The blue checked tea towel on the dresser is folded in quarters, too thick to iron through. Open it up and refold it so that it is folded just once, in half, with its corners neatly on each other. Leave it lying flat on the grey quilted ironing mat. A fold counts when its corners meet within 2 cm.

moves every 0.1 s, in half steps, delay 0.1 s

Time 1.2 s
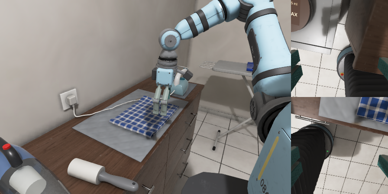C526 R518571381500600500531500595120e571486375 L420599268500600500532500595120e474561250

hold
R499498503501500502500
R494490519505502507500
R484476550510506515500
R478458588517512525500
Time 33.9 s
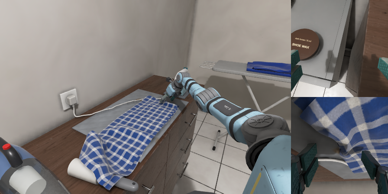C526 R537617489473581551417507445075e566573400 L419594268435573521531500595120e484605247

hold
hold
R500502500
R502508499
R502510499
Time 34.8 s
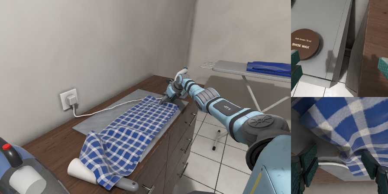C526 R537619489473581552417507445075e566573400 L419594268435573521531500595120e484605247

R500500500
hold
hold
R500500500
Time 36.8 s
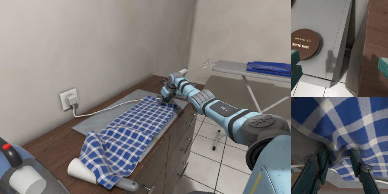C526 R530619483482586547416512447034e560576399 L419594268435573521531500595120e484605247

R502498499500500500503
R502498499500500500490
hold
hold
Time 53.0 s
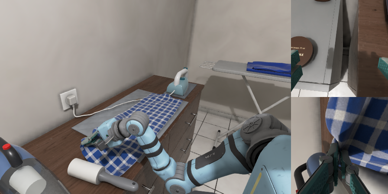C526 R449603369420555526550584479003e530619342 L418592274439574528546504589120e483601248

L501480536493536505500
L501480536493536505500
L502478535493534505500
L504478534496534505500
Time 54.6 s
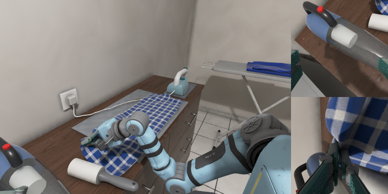C526 R449603369420555526550584479003e530619342 L424573301472571565595528511120e475580252

L516474523503526508500
L514478517503522508500
L510484510502516506500
L507488507503512505500
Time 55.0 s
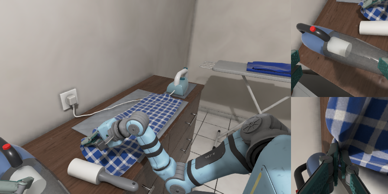C526 R449603369420555526550584479003e530619342 L427568306481569570594534493120e474576253

hold
hold
L500500500500500500500
hold
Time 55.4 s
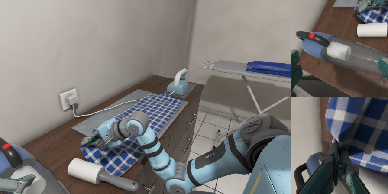C526 R449603369420555526550584479003e530619342 L428567307483567572592536488120e473575253

R500500500
R497508499498500497500
R493520500497500492500
R488532504495500486500
R485538503493500483500
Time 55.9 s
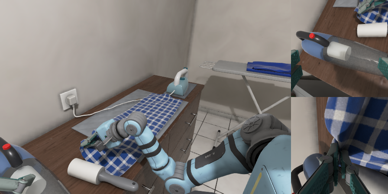C526 R448606369422558525554581477003e530619342 L428566307483567572592536488120e473575253

R485536503493500483500
R488530504495500486500
R492522503498500490500
R496514501497500492500
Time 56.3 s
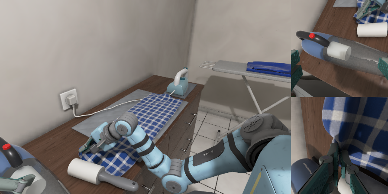C526 R445614370429567522562574474003e527616343 L428567307483567572592536488120e474575253

hold
R500502500
R500500500
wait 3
R500498500500500500527
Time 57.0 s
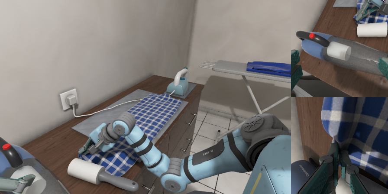C526 R444615370431569521564572474003e526615344 L428567307483567572592536488120e473575253

hold
R500498500
R502494499
R502480496
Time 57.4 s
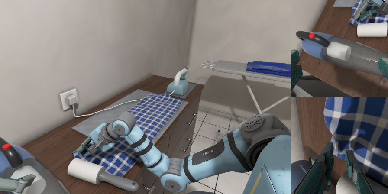C526 R444615370431569521564572474029e526615344 L428567307483567572592536488120e473575253

R504464492500502500500
R514450481494506502500
R522442468486510505500
R526444457478514508500
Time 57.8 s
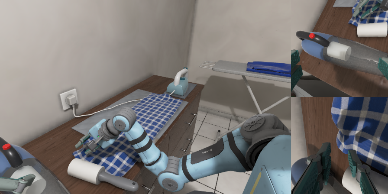C526 R446608368431569522563572471030e523613343 L428567307483567572592536488120e473575253

R529452451472516509540
R531458450473518514540
R532460451475518517540
R530464452478516520540
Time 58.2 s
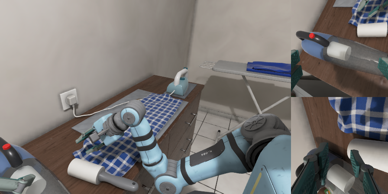C526 R452598359428567518553570453045e521611337 L428567307483567572592536488120e473575253

R527468455479512522540
R526472460477506523526
R523476467476502522500
R519478472478498520500
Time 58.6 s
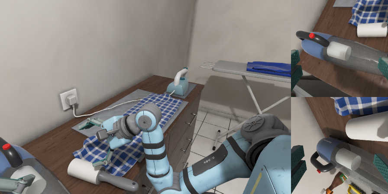C526 R458591349419557515537569438110e522613327 L428567307483567572592536488120e473575253

R516482477480498516500
R512486482484498511500
R508492487490498507500
R504496492495498503500
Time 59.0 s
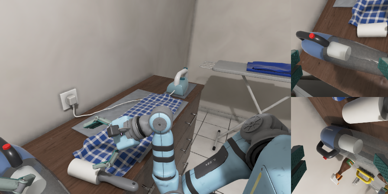C526 R461587345413548508529564429110e524616326 L428567307483567572592536488120e473575253

hold
hold
hold
R491508511504498495460
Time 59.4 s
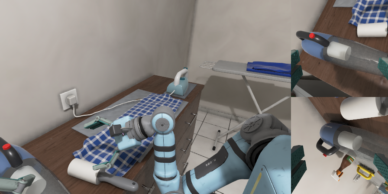C526 R462586344412547506529563428110e525616327 L428567307483567572592536488120e473575253

R480516524509494489460
R469526539515490480460
R464530547519488475460
R461532549519488472460
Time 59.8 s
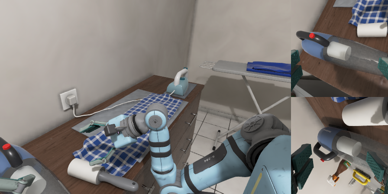C526 R458589348416554506537564433081e524615334 L428566307483567572592536488120e473575253

R461530546517488471460
R463530545518488470471
R463530545519488472500
R462530543519488472500
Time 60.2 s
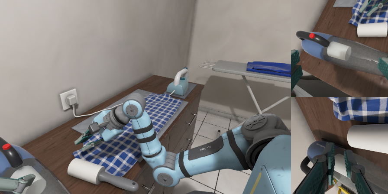C526 R449596358429570506556562445012e519608344 L428567307483567572592536488120e474575253

R460530545519488472500
R460530547522488472500
R460532547521488474500
R460540545519486475500
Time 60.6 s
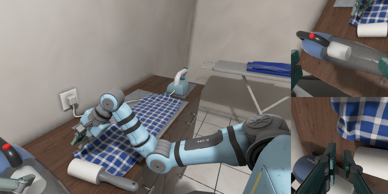C526 R441603367444582510573555459012e513598348 L428567307483567572592536488120e474575253

R464548539517486479500
R470552533513488484500
R478546525508490490500
R487534516505492494500
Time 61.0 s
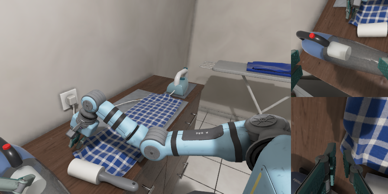C526 R433613376458590514585544471012e509587350 L428567307483567572592536488120e474575253

R491522511
R496510505503498501500
hold
hold
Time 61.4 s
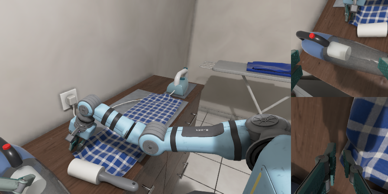C526 R431618378461591515587542476012e508584351 L428567307483567572592536488120e474575253

R499500498500500500500
R500504500
R500508500
R500512500
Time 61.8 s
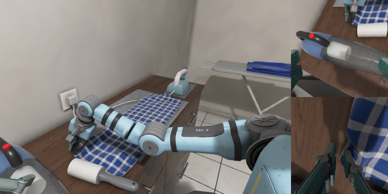C526 R431618378461591515587542476012e508584351 L428567307483567572592536488120e473575253

R500512500
R500512500
R500512500
R502512499
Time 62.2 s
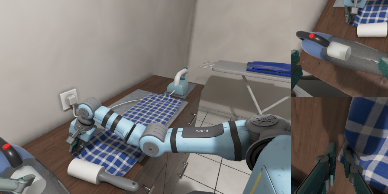C526 R431621378461591515587542476012e509585351 L428567307483567572592536488120e473575253

R500500500
hold
R498500501
hold
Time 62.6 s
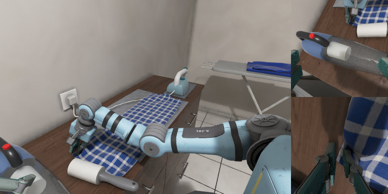C526 R431621378460591515587542476012e509585351 L428566307483567572592536488120e474575253

hold
hold
R499502498
R494502499
R492502498
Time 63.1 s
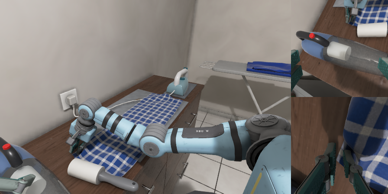C526 R431621378460591515587542476012e509585351 L428567307483567572592536488120e473575253

R487502499
R484502499
R482502498
R482502498
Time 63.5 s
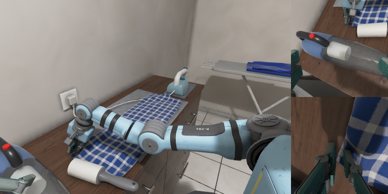C526 R429621378461591515588542476012e507581351 L428566307483567572592536488120e474575253

R484500499
R490500500
R494502499
hold
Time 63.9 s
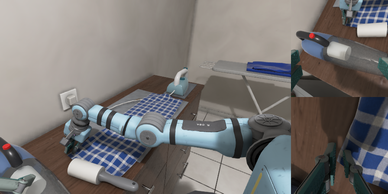C526 R426621378461591515588542476012e506574351 L428566307483567572592536488120e474575253

hold
hold
R500482500500500500533
R502462499
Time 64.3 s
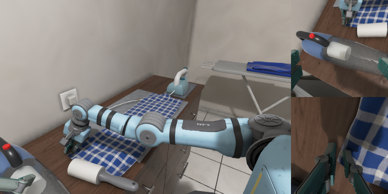C526 R426621377461591515588542476012e506574351 L428566307483567572592536488120e473575253

R508448497
R519448492499502503500
R528450488501502504500
R533454487500504507500
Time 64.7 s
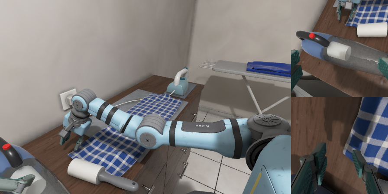C526 R428611376459590515587543475045e506576350 L428567307483567572592536488120e473575253

R534456486500504507500
R533462487501504504500
R526470489499504503500
R519480492
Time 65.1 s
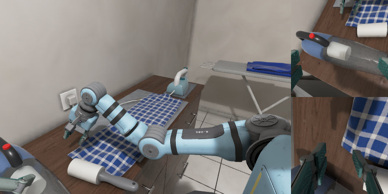C526 R435602374455587517583548473045e508585349 L428567307483567572592536488120e473575253

R509488496
R504496499500500500500
hold
hold
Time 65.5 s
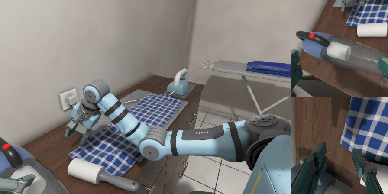C526 R437600373454587517583549473045e508586349 L428567307483567572592536488120e473575253

R515496519503500498500
R535494539506500498500
R558494562509502503500
R571494575513500508500
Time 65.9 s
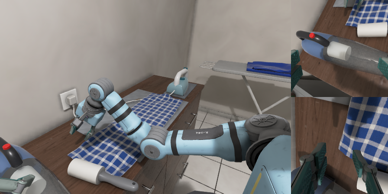C526 R441599378454587520583549474045e510588351 L428567307483567572592536488120e473575253

R576494581512498511500
R577494583511496512500
R578494585510498508500
R578492585508500502500
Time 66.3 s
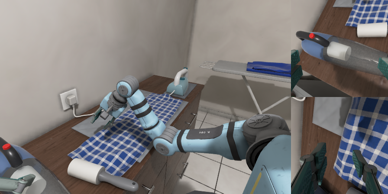C526 R457597395446580526578559480045e521597365 L428567307483567572592536488120e473575253

R578492585508502494500
R579492586510502490500
R578490585513504486500
R580492583513506484500
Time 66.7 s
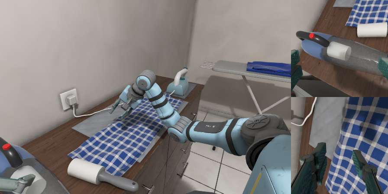C526 R473596412449580532580557484045e537597381 L428567307483567572592536488120e473575253

R582496580512508482500
R583500578512508479500
R587504581511510478500
R587506576510510476500
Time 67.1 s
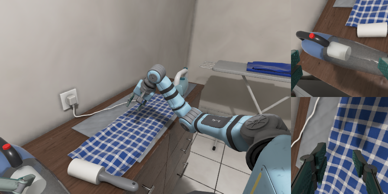C526 R490595429461583541586548484045e550592391 L428567307483567572592536488120e473575253

R587506576509510472500
R586504574509510472500
R588504578508512473500
R587506576510510476500
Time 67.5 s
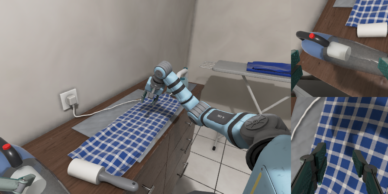C526 R508596445480586547593533481045e559587396 L428567307483567572592536488120e473575253

R588506578511508478500
R586506574511508480500
R587508573511506480500
R586510572512506482500
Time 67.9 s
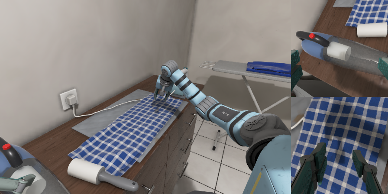C526 R526598461495585553595520477045e567582399 L428567307483567572592536488120e473575253

R588514571511504485500
R587518569510504486500
R588520568510504486500
R588520568509506484500
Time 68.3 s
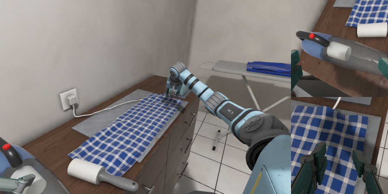C526 R544601475506581558596511475045e577578400 L428567307483567572592536488120e473575253

R574518558507506485500
R560516548505504489500
R543512534504502492500
R530508523505500494500
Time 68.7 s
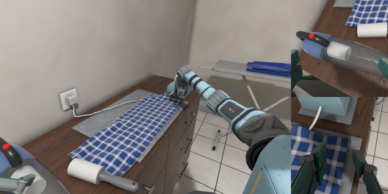C526 R560605487514579560596504473045e578576400 L428567307483567572592536488120e473575253

R515504511505500497500
hold
hold
hold
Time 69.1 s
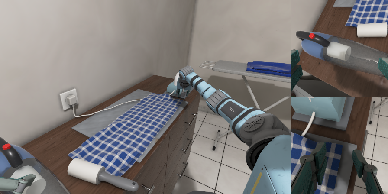C526 R563606489515577561596503473045e578575401 L428567307483567572592536488120e473575253

hold
R504514509501500502500
R511530519504498502500
R513540525505496504500
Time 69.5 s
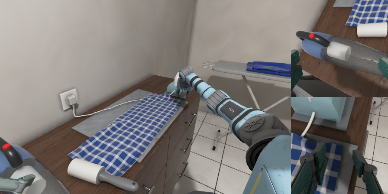C526 R563608490515577562596503473045e578576401 L428567307483567572592536488120e473575253

R513542525505496504500
R509534520
R507522514503498501500
R502510506
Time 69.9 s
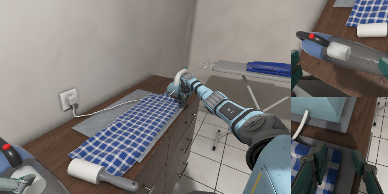C526 R565615495512576564597506475045e576577400 L428566307483567572592536488120e473575253

hold
hold
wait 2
R502504499
R502510499
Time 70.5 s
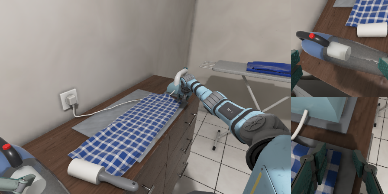C526 R565616495512575565597506476045e575577400 L428567307483567572592536488120e473575253

R500512500
R500512500
R500510500
R500498500
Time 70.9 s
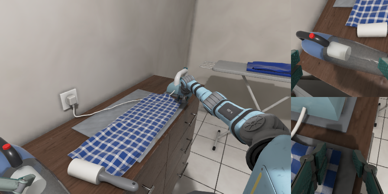C526 R566618495511575565597506476045e575578400 L428566307483567572592536488120e473575253

hold
hold
hold
hold
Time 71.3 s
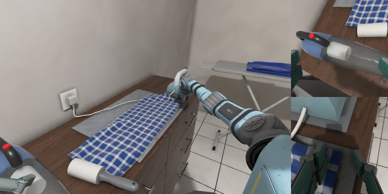C526 R566618496512575565597506476045e575578400 L428567307483567572592536488120e473575253

hold
R500502500
R498502501
R497502502
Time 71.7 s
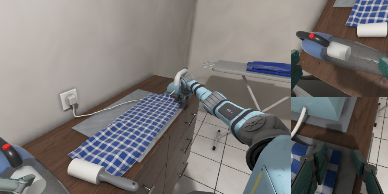C526 R566618495512575565597506476045e575578400 L428567307483567572592536488120e473575253

R493500505
R490500507
R489500505
R492502503
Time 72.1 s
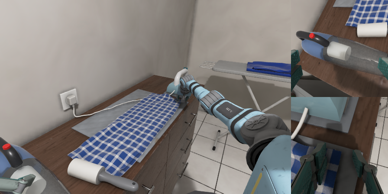C526 R565618496511575565597506476045e571576400 L428566307483567572592536488120e474575253

hold
hold
hold
R500484500
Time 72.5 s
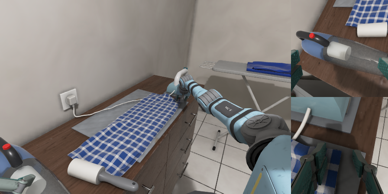C526 R564618496512575565597506476045e569575400 L428567307483567572592536488120e474575253

R498466497
R494452487498502501500
R487448477
R485452471
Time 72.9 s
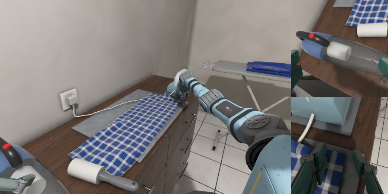C526 R563612496512576564597506475045e571575401 L428567307483567572592536488120e473575253

R484464470
R488476476
R491482484
R496490491
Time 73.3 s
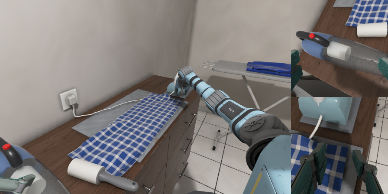C526 R560604490512575564597506475045e578576401 L428567307483567572592536488120e474575253

hold
hold
hold
hold
